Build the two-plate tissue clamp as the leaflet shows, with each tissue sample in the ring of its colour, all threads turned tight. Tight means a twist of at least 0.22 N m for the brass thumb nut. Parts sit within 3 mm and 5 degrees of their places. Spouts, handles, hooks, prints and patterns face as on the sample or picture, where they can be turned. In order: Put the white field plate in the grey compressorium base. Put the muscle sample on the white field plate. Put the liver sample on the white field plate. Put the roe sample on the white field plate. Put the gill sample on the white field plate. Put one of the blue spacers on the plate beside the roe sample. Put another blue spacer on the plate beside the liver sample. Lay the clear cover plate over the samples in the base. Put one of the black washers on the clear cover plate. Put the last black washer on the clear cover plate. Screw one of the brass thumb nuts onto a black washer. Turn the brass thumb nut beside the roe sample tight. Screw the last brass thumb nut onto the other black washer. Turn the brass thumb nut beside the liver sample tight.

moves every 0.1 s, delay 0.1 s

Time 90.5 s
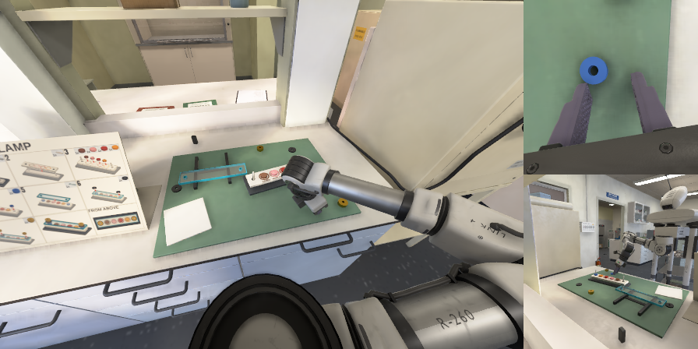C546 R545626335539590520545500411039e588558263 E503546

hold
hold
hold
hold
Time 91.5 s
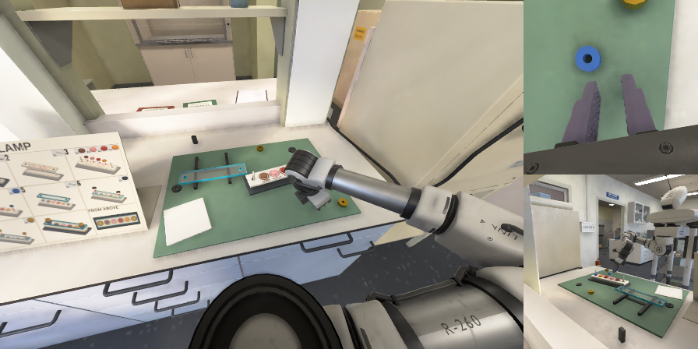C546 R547622337538590522549500413022e588556262 E503546

R516490522500485499500
R514497518500488499500
R508501510
R503500504501498500500
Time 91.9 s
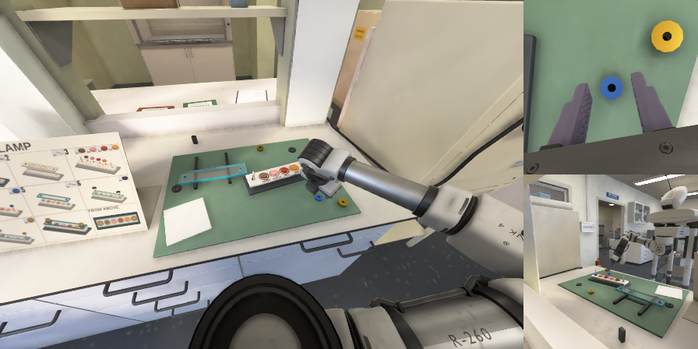C546 R553618345535590528564499423039e589556258 E503546

hold
R500500500
hold
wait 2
R499510500
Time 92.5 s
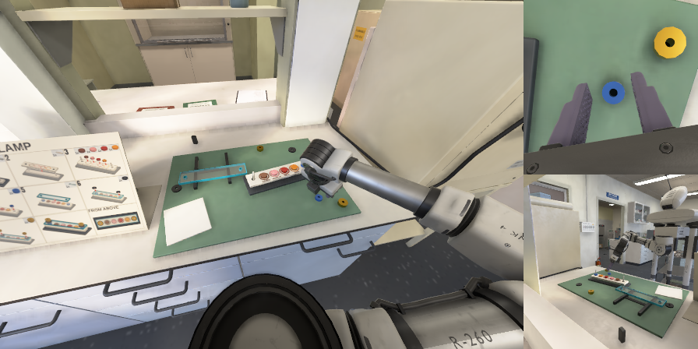C546 R553618345534589529564500423039e589557258 E503546

R498519501
R498522501
R500517500
R500509500
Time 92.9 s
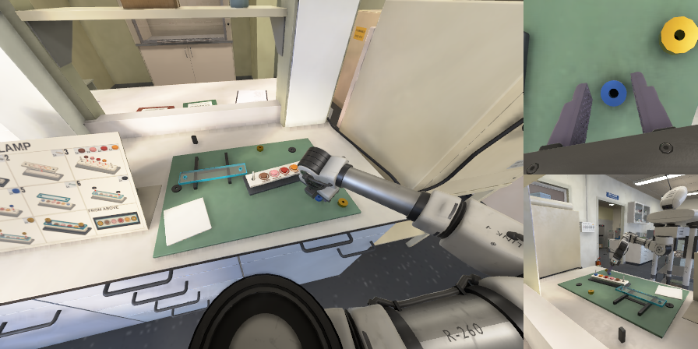C546 R553625346534589529564500423039e589559259 E503546

R500504500
hold
R500500500500500500483
hold
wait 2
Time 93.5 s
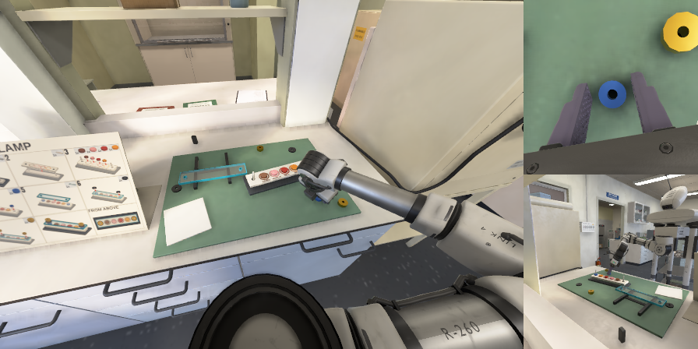C546 R553626346534589529564500423039e589560260 E503546

hold
hold
hold
hold
R496489501500499500490
